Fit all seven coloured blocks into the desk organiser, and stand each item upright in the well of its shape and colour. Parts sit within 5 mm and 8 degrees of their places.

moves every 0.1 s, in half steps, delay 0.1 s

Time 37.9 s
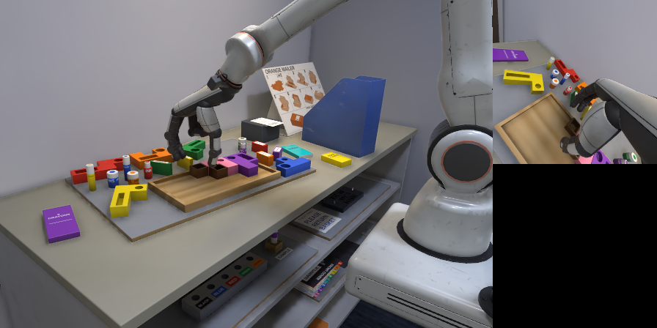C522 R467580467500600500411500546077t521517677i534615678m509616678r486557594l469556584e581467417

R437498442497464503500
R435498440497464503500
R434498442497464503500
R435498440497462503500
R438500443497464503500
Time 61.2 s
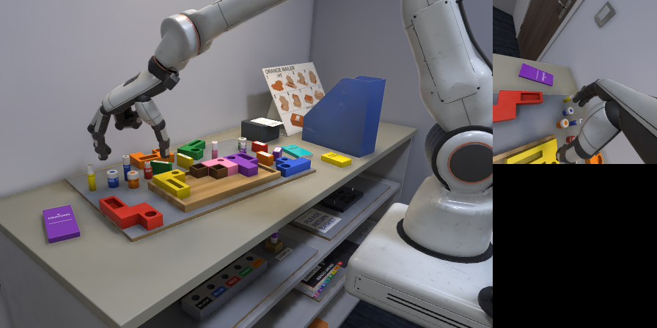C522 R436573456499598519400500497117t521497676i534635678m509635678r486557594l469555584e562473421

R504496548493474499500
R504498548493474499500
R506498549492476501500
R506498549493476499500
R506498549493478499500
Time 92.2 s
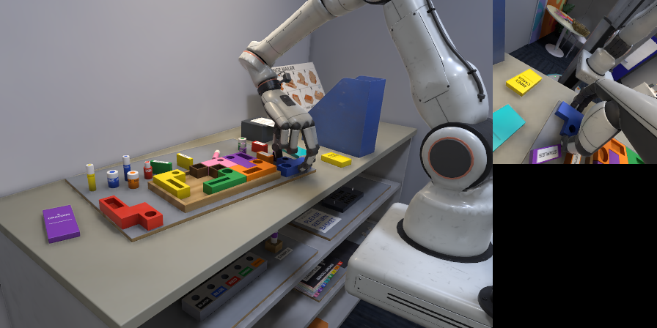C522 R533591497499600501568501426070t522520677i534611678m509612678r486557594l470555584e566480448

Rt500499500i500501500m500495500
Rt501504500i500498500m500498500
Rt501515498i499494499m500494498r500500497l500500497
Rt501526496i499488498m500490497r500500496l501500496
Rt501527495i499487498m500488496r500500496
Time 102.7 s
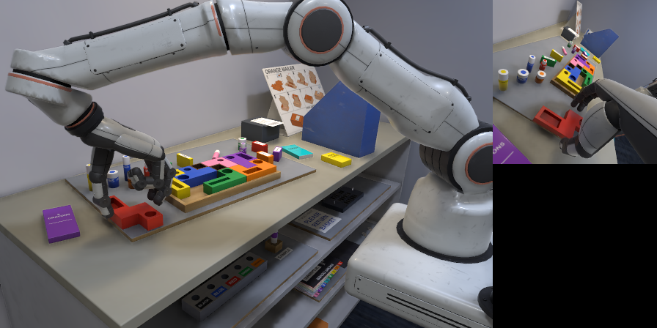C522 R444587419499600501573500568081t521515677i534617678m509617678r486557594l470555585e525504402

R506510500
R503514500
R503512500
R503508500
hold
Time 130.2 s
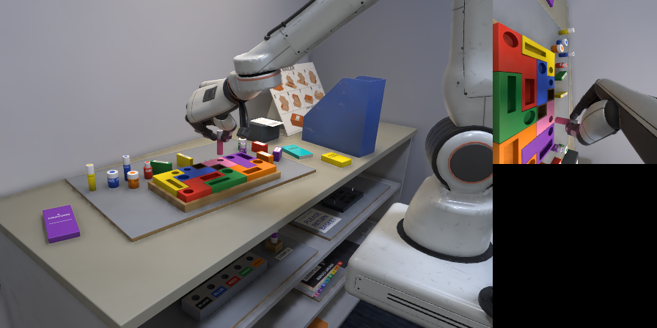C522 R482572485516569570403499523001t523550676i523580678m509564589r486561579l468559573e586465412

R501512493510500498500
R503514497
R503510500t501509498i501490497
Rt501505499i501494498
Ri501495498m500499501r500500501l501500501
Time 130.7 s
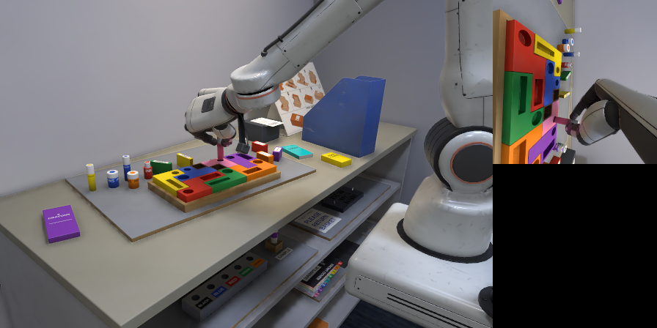C522 R482575484517564574403499523001t522550676i523580678m509564589r486561579l468559573e583466413

Rm500499502r500499502
Rm500499503l501499502
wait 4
R502500501
hold
hold
hold
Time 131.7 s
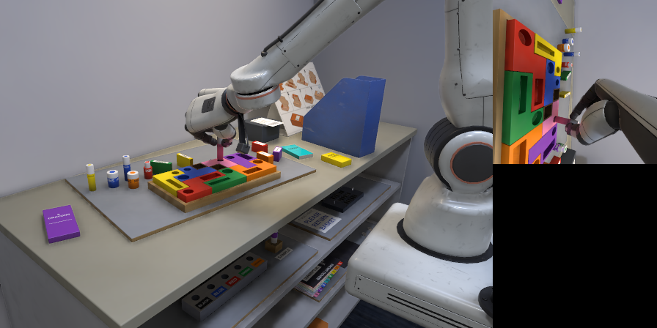C522 R482575484517565574403499523001t523549676i523580678m509563592r486560582l469558574e583466413

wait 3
R503502503
R503504503
R503508503
R502510501
R503510500
R501510498
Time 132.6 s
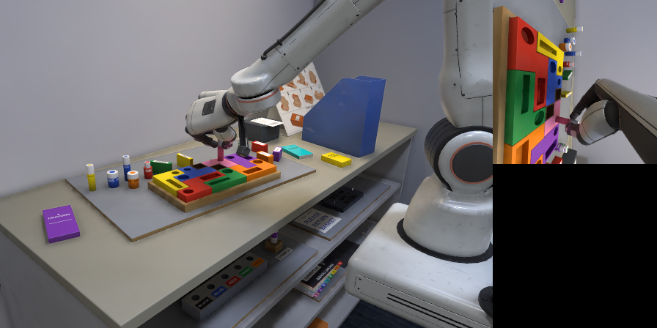C522 R482577484517565574403499523001t523549676i523580678m509563592r486560582l469558574e581466413

R500510500
R502510501
hold
hold
hold
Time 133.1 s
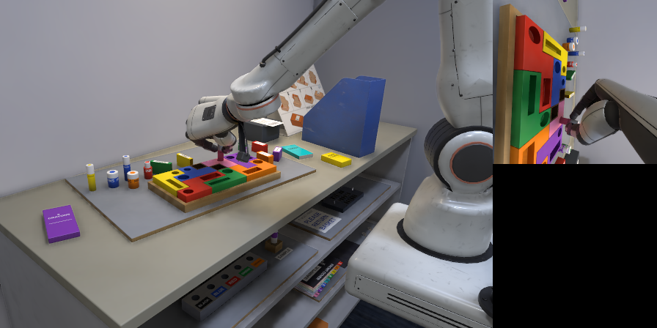C522 R482580484517565574403499523001t523549676i523580678m509563592r486560582l469558574e580467414

Rt500503499i500497499
Rt500501500i500499500
Rt500499500i500501500
Rt500498500i500502500
Rt500498500i500502500
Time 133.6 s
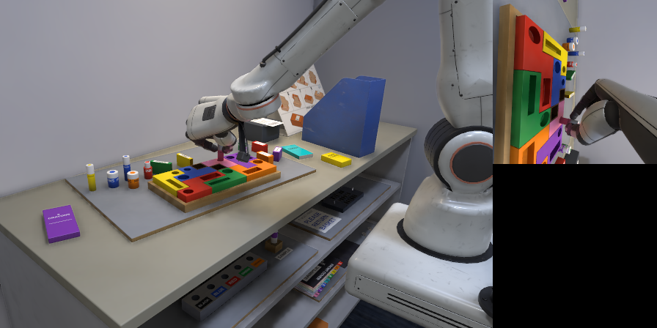C522 R483580484517565574403499523003t523548677i523581678m509563592r486560582l469558574e580467414

Rt500497500i499503500
Rt500494500i499508500m500500503r500499503l500499502
Rt500496500m500501505r500500505l500500504
Rt499498500m500499509r500499505l501499505
Ri499502500l501500504
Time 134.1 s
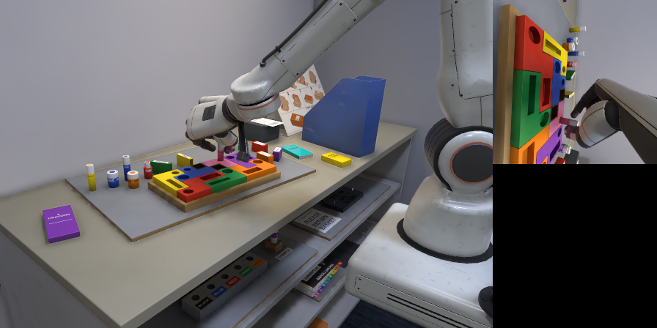C522 R482580484517565574403499523012t522542677i522588678m509563595r486559584l469557577e580467414

R501492498t499500500m500500503r500500503
R501476498m499500503r500500503l500500502
R502462501l500500502
R502458501r499500503l500500502
R502466501m500500502l501500502
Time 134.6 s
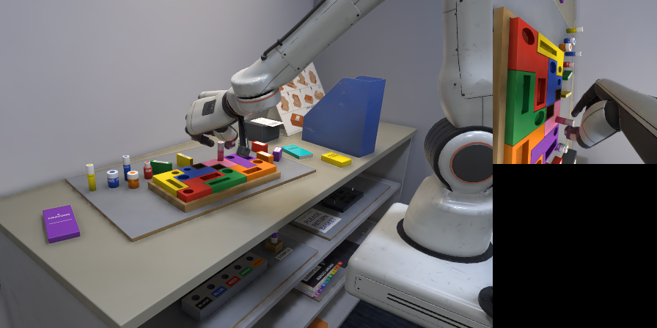C522 R482576484517565574403499523013t521542677i522591678m509562603r486559590l469557581e583466413

R503482500m500500502r500499502
Ri501500500r500499502l501499501
Rm499500501
Rr500499501l500499501
Rt500499500i500502500m499500501r500499501
Rt500488502i500515503m499500510
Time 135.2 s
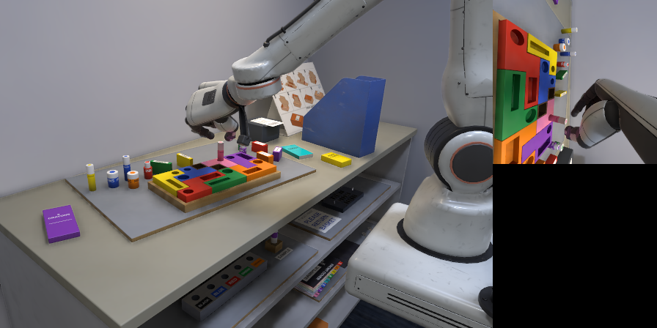C522 R483571484517565574403499523013t521542677i523591678m508562605r486558593l470556584e586466412

Rt499468503i504530504m498517545l501500500
Rt500457501i509544501m498546565
Rt501458497i510535498m499575556
Rt501471495i508526495m502564526
Rm503538506
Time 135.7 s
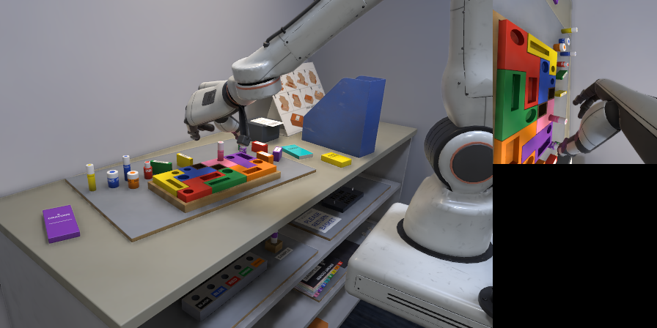C522 R483571484517565574403499523101t521499679i531636681m506606673r486557594l470556584e586466412

Ri501507498m502518500
hold
R500498500t500509501i499497500m501497499
R497494500t500515502i499491501m501490500
R491490498496504502500t500517501i500489500m500489499
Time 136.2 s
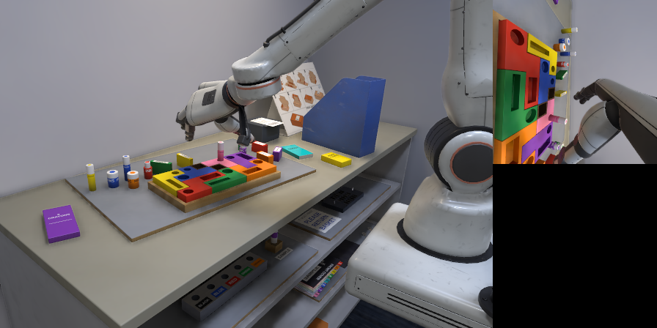C522 R482571484517565574403499523136t522486675i534646678m509647678r486557594l470556584e585466412

R475488492489508504500t499514500m500488500
R456490487483512504500t499512500i500492499m500488500
R442492482479518506500t500513500i500489500m500488500
R434494479477520509500t500514500i500488500m500488500
R430494478474520512500t500511500i500488500m500488500
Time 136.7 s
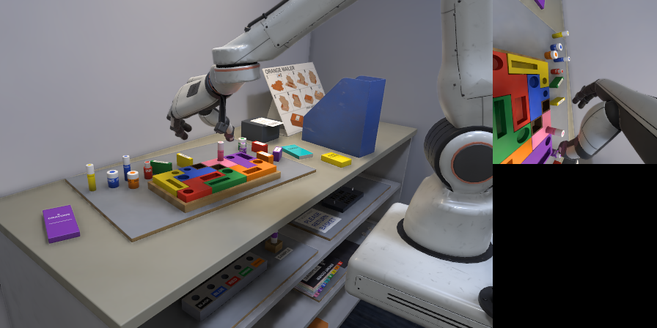C522 R474570481522573565405499532096t521510677i533629678m509627678r486557594l470556584e579467413

R430494478473520514500t500510500i500489500m500488500
R431494479474520515500t500509500i500488500m500488500
R431494479474520515500t500508500i500488500m500488500
R433494480476520516500t500508500i500488500m500488500
R433494480477520518500t500508500i500488500m500488500
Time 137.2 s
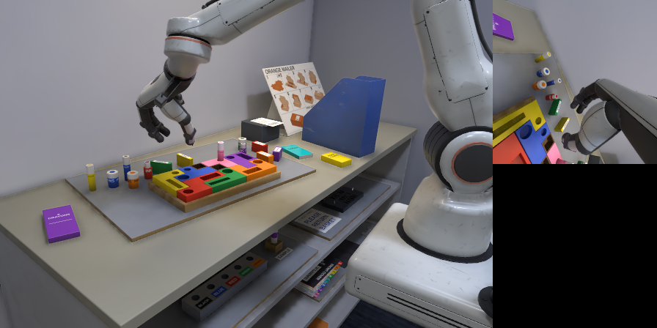C522 R454569473523589540414500550061t521527677i534610678m509607678r486557594l470556584e564472416

R434494479477520518500t500509500i500489500m500495500
R434496479479520519500t500502500i500494500m500496500
R436496480478522520500t500503500i500497500m500498500
R437498479479522522500t500501500i500498500
R440510478482520521500t501506499i500496499m500497499r500500497l500500498
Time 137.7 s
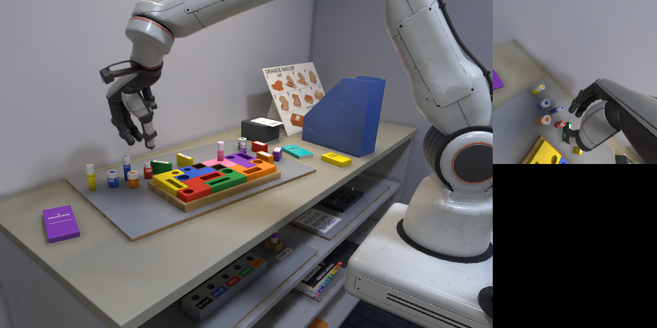C522 R435569466514598515426500567040t521535677i534596678m509596678r486557594l470556584e552478418

R444528479483518520500t500501500i500499500m500499500r501500500l500499500
R458552485487514515500i500501500r500500501l500500501
R474564491493508512500m500501500
R488554495496504507500m500501500
R498532499
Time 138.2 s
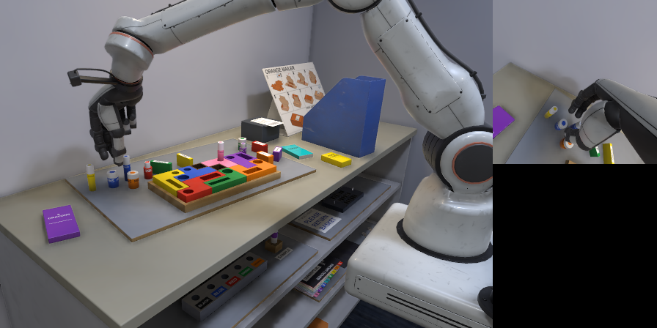C522 R421580460501600501437500577036t521538677i534595678m509595678r486557594l469555585e542485420

R503512500
hold
R503498500
hold
hold
hold
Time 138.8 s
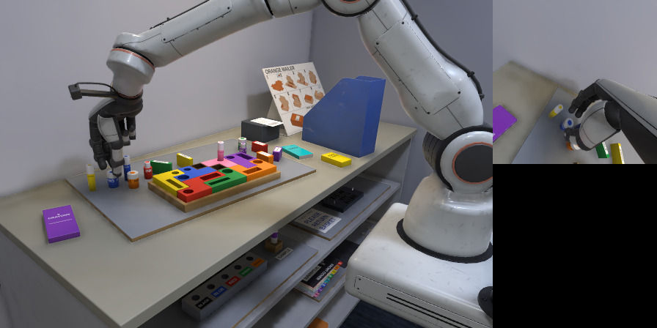C522 R420584460500600500437500578036t521537677i534595678m509595678r486557594l469556585e541486420

R504504498499500502500
R504508495
R503514497499498502500
R504518498
R504516501
R502508501
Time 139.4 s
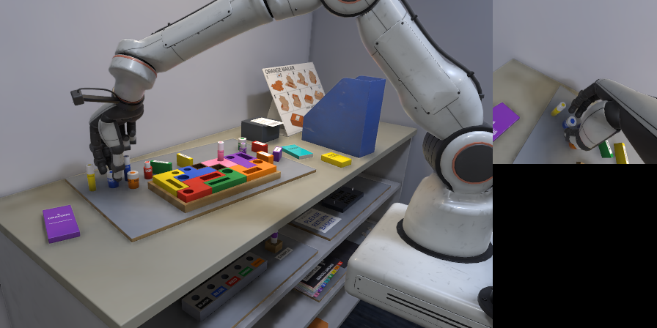C522 R420588459499600499436500577036t521537677i534595678m509595678r486557594l469556585e541486420

R502504501
R503500500
hold
hold
hold
hold
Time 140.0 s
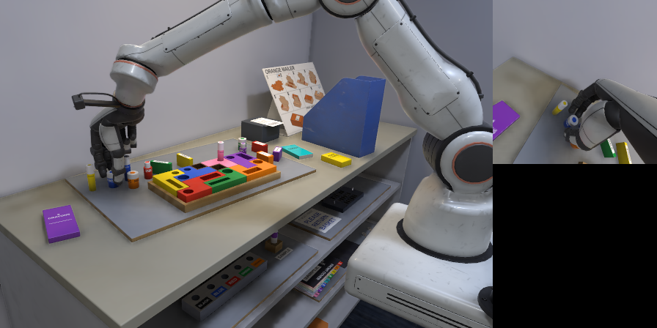C522 R420589459499600499436500577036t521537677i534595678m509595678r486557594l469556585e541487420

Rt500505500i500495500m500495500
hold
Rt500505500i500495500m500495500
Rt500504500i500495500m500495500
Rt500504500i500495500m500495500
Rt500504500i500495500m500495500
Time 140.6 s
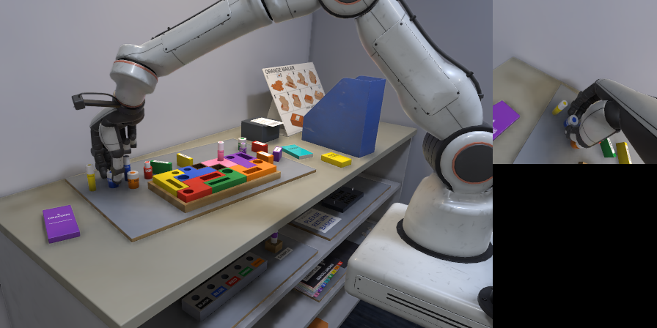C522 R420589459499600499436500577023t522544677i534588678m509588678r486557594l469556585e541487420

Rt500505500i500495500m500495500
Rt500502499i500499499m500499499
Rt500507498i499497499m500498499r500500497l501500498
Rt501512496i499495498m500496497r500500496l501501496
Rt501513496r500500496
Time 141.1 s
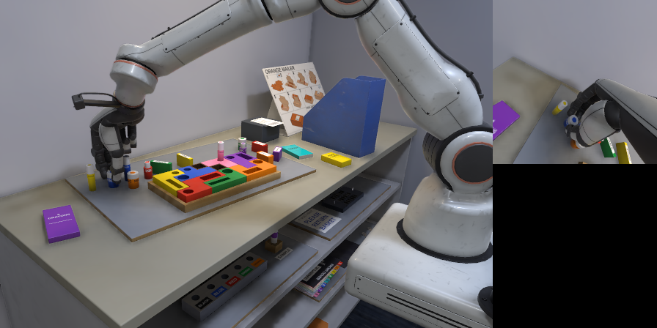C522 R420589459499600499436500577019t521546677i534586678m509586678r486557593l470556584e541487420

Ri499493498m499494498r500500496l501501496
Rr500500496l501501496
Rt501511497r500501496
Rr500501496l500501497
R502492501r500501496l500501497
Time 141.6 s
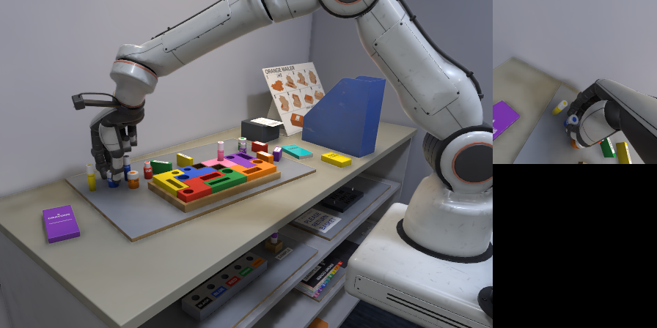C522 R420589459499600499436500577017t521547676i534585678m508585678r486557586l470557578e541487420

R502482501
R506460500r500501496l500501497
R513430500502502501500
R531414497502506501500
R558424494500510500500r499502498l500500499
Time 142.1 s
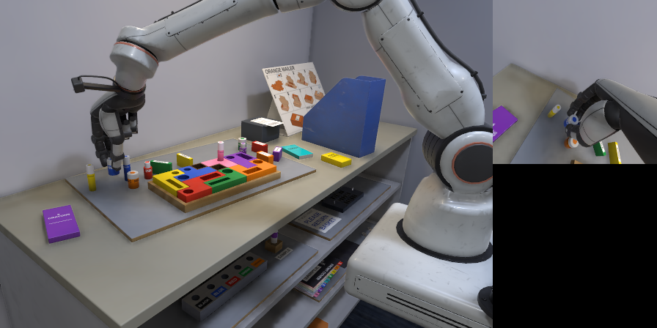C522 R422578459498600500437499578017t521547676i534585678m508585678r486558581l469559573e544484419

R582450493500514500500
R599474494500516500500
R609492492500518500500
R610502490500518500500
R604516491500518500500
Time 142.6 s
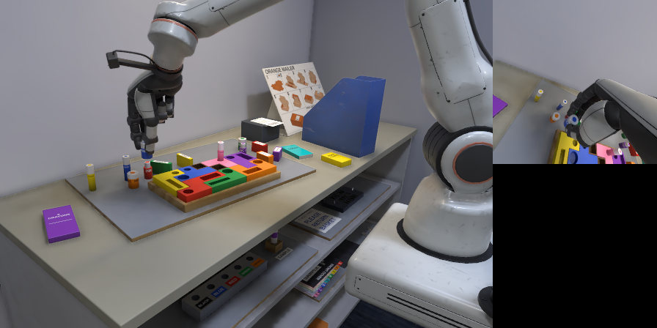C522 R445569457496600501449497586017t521547676i534585678m508585678r486560579l469559573e563472415

R592536493500516500500
R568546497500512497500
R543540499500508497500
R518524500
R507510498
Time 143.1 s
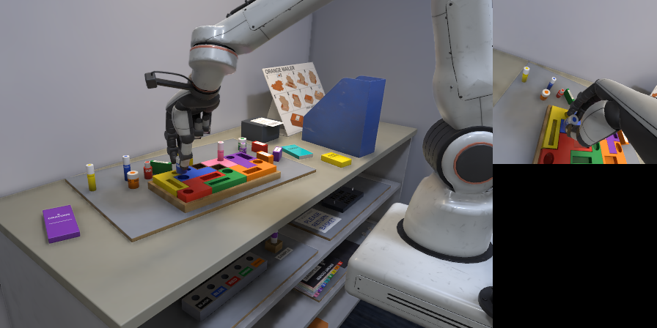C522 R463578456495600501459497591017t521547676i534585678m508585678r486560579l469559573e575468413

R503504500
hold
hold
hold
R502500501501500498500
R502504501501500496500
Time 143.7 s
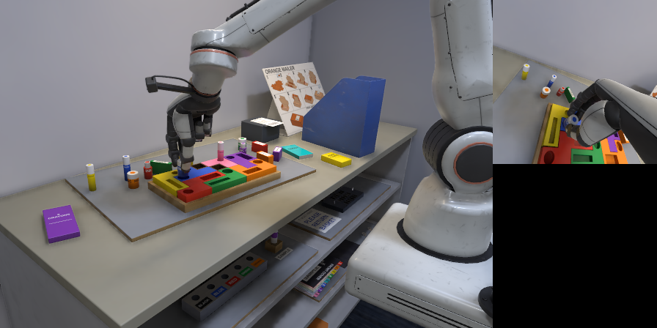C522 R464579456496600501459497591017t521547676i534585678m508585678r486560579l469559573e575468413

R502508501
R503510500
R503510500
R503508500
R502510501
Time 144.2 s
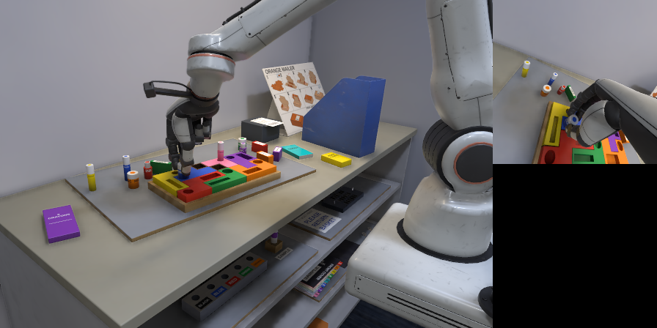C522 R464582456498600501459498591017t521547676i534585678m508585678r486560579l469559573e573468413

R502510501
R503508500
R503504500
hold
hold
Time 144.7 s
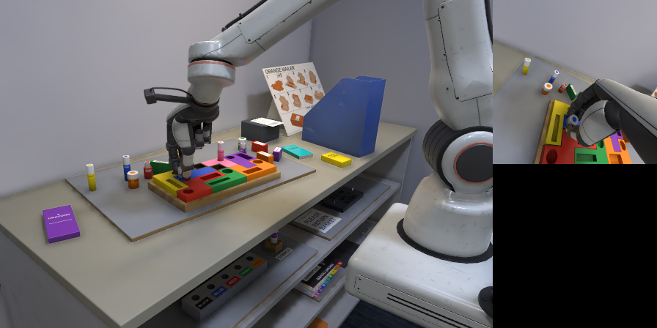C522 R464584456498600501459498591017t521547676i534585678m508585678r486560579l469559573e571469413

Rt501509498i499494498m500496498r500501500
Rt500503499i499498499m500498499
Rt500499500i500501500m500501500r500499500
Rt500499500r500499500
Rt500499500i500502500m500502500
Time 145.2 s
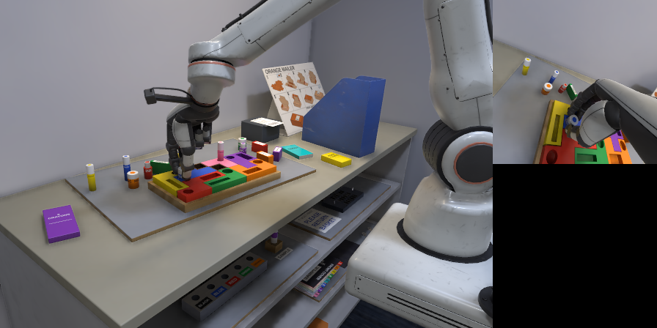C522 R464584456498600501459498591020t521545676i534586678m508586678r486560580l469559573e571469413

Rt500498500i500503500m500503500
Rt500496500i500504500m500504500
hold
Rt500496500
hold
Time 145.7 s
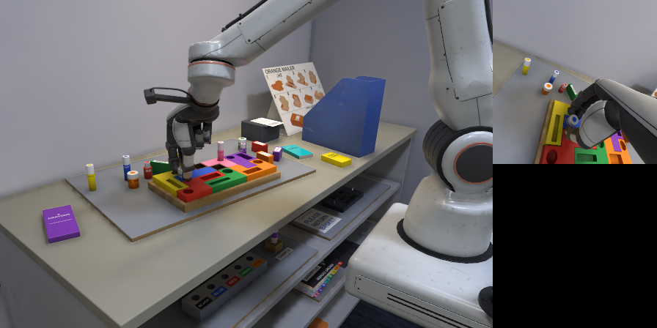C522 R464584456498600501459498591027t521542676i534590678m508590678r486559580l469559573e571469413

hold
R502488501t501499500
R500474500t501500500
R494452500t500502500i500501500m500501500r500499502l501498503
R487440500r500498509l500499505
R460450498l501496506
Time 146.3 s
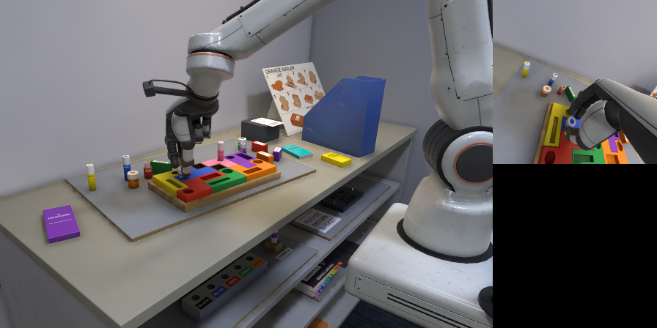C522 R463579456497600502459498591029t522540676i534591678m508590678r486559580l469558573e573468413

R433476496r500499505l501498507
R410494495500500497500m501501500r500500503l501499506
R400498495498500499500r500500503
R395498495l501500503
R395498495499500502500r500500503
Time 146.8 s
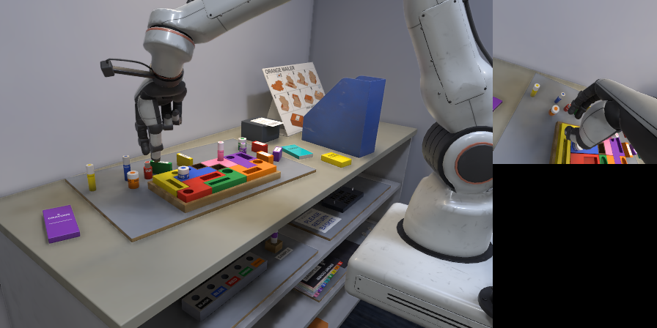C522 R444572455499600501459499591029t521542676i534592678m509592678r486557590l469556583e559474414

R393498494r500500503
R395500495
R409504497500500503500
R430512499
R459534499500500503500
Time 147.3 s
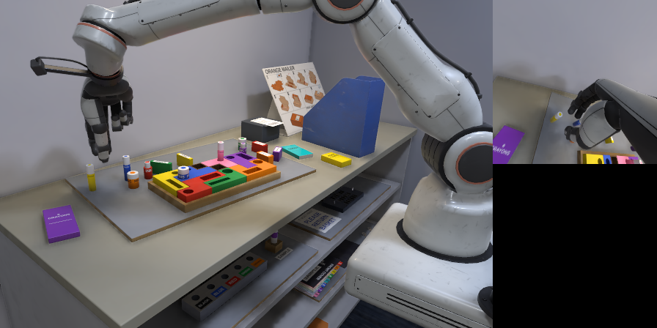C522 R416573453500600500459500591029t521542676i534592678m509592678r486557594l470555585e536491415

R482556500
R494556500
R502538501
R504514501
R504502501
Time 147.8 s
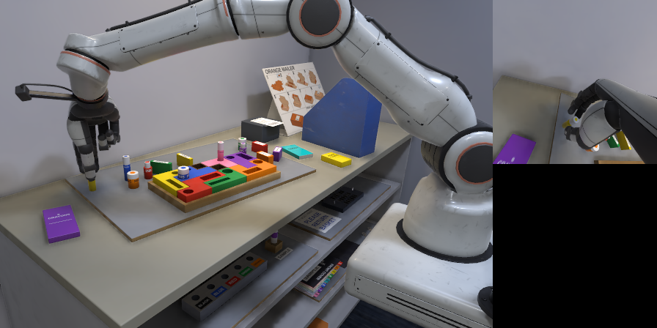C522 R410585453500600500459500591029t521542676i534592678m509592678r486557594l470555585e529499416

R503498500
hold
R502498501
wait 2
R503498500
Ri500498500m500498500
Rt500501500m500499500
R503496500t500500501m500499500
R503496500497500500500t500502500i499498500m500499500
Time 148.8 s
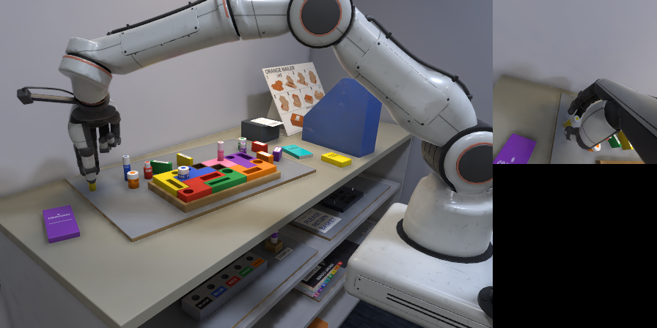C522 R410586453499600500459500591027t521542676i534590678m509591678r486557594l470555585e529498416

R503496500t500506499i499497499m500497499r500500497l500501497
R504494501500500500500t500501500i500501500m500499500r499500500l500501500
Rr500500501l500500501
hold
hold
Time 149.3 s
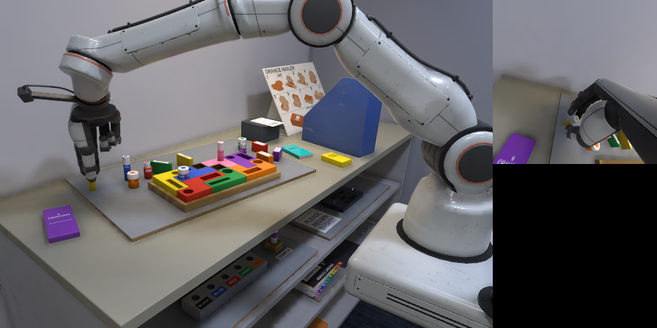C522 R410585453499600499459500591024t521544677i534590678m509589678r486557594l470556585e529498416

Rt500505500i500495500m500495500
hold
Rt500505500i500494500m500495500
Rt500504500i500494500m500495500
Rt500504500i500494500m500495500
Rt500504500i500494500m500495500
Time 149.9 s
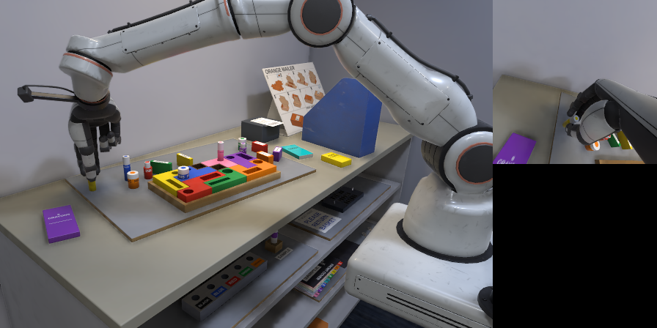C522 R410585453499600499459500591013t521549677i534583678m509583678r486557594l470556585e529498416

Rt500499500m500498500
Rt500505499i499498499m499498499r500500499l500500499
Rt501510497i499497498m499497498r500500496l501500496
Rt501513496i499496498m500496498
Rt501509497i499496498m500497498r500500496l501501496
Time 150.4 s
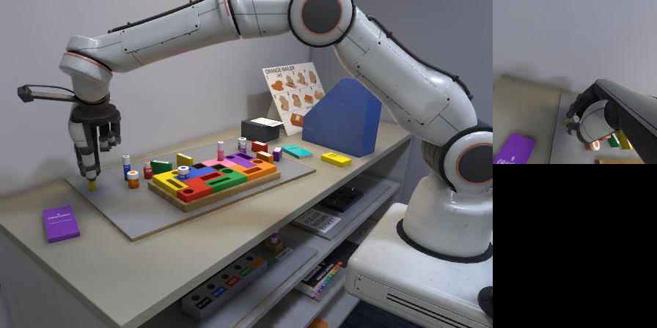C522 R410585453499600499459500591008t521551677i534580678m509580678r486557593l470556584e529498416

Ri499494498m500496498r500500496l501501496
Rt501508498m500495498r500500496
Rr500501496l500501497
Rt501509498r500501496l500501497
Rt501510497r499501496l500501497
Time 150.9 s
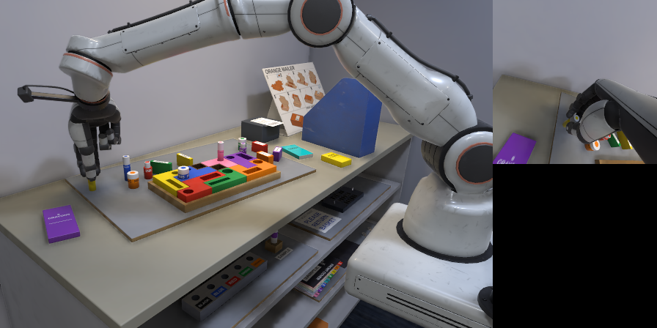C522 R410585453499600499459500591006t521552676i534579678m509580678r486557586l470557578e529498416

Rr499501496l500501497
R504488501l500501497
R509476502500502500500t501510497r500502498
R526452506500508500500m499495498r500502498l500501498
R548434509500514500500t501511497i498494498
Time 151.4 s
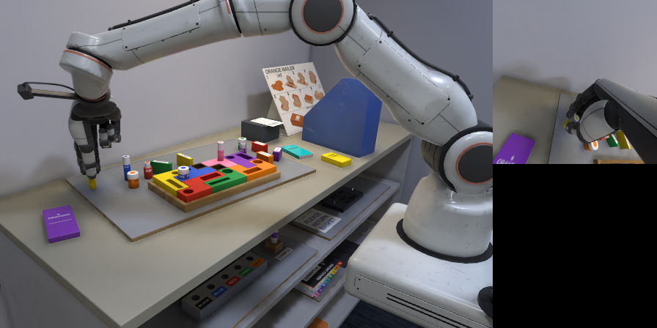C522 R411583453499600499460500592006t521552676i534579678m509580678r486559581l469559573e530497416

R572434514502522501500r499502499
R591454516501528498500t501512496i498493498m500494497
R600478518501530498500
R601492520500532497500m500494498
R605498521501532496500
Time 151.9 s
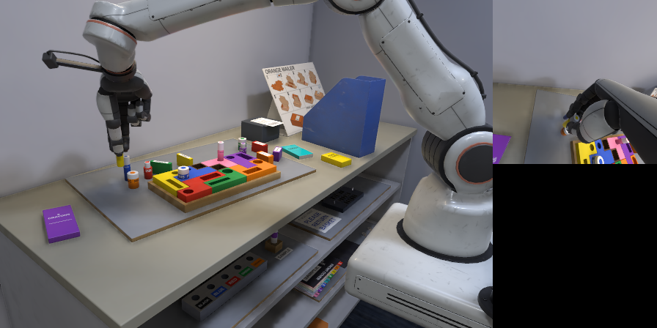C522 R429570456498600500479499598006t521553676i534579678m509579677r485561579l469560572e543484415

R604500519501532496500
R594508516501528496500
R577518515501524496500
R552522510500516497500
R529518506500510497500
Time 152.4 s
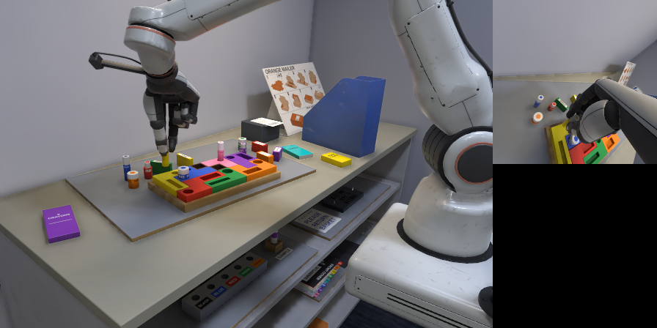C522 R454572461499600501506499600006t521552676i534579678m509579678r485561579l469560572e555476415

R513512503
R504506501
hold
hold
hold
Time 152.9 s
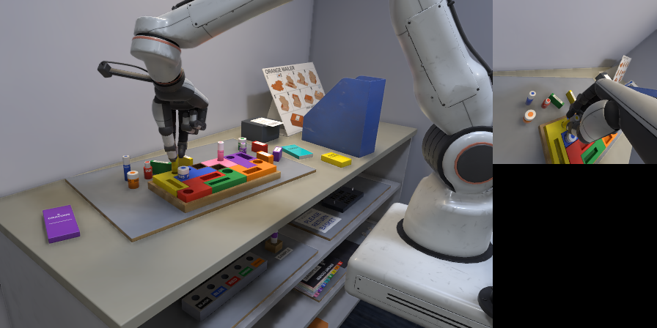C522 R458575462500600501510499599006t521552676i534579678m509579678r485561579l469560572e555476415

R503500500
R503502500504498498500
R503504500506498500500
R501506498
R502508501
R502510501
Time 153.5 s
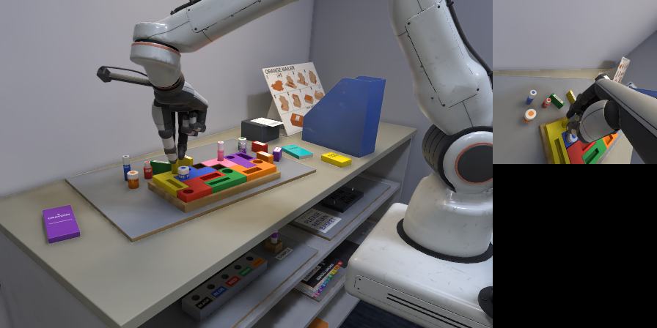C522 R457577462500600503509497600006t521552676i534579678m509579678r485561579l469560572e555476415

R504510501
R503510500
R503510500
hold
R503500500
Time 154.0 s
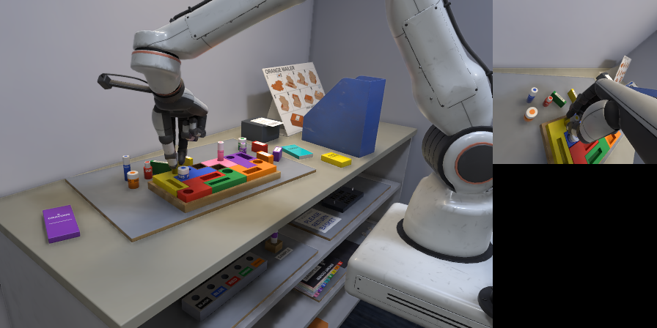C522 R457580462501600503509497600006t521552676i534579678m509579678r485561579l469560572e553477415

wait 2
Rt501508498i499495498m500496498
Rt500502500i500499500m500499500
Rt500499500i500501500m500501500
Rt500499500i500502500m500502500
Rt500498500i500502500m500502500
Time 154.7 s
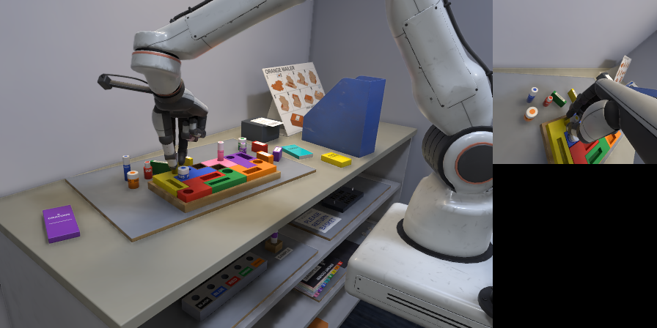C522 R457580462500600503509497600008t521551677i534580679m509580678r485561579l469560572e553477415

Rt500498500i500503500m500503500
Rt500493500i500509500m500508500r500499502l500499502
Rt500493500i499509500m500509500r500500505l501496504
Rt500495500i499506500m500506500r500498505l500498506
Rr500497509l502497506
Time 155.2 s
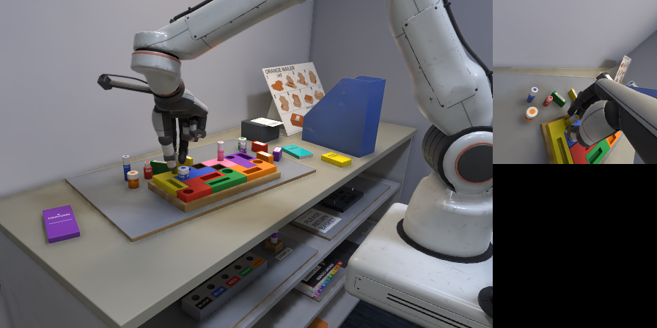C522 R457580462500600503509497600025t521544677i534590678m509590678r485560583l469557575e553477415

Rl501499508
Rr500501505
R503494500r500500503
R503486500r500500503l501500502
R502472501r500499502
